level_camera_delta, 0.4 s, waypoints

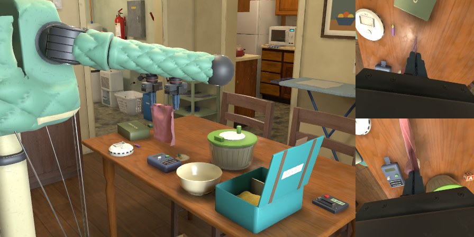R -13 471 1804, 0 100 0, 77 0 63, 2. L -144 492 1966, -1 100 0, 77 1 63, 3. Base. Camera 720, 0 28 96, 100 1 0

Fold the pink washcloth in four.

R502504501499500501501 L501504501500500500501 B500500500
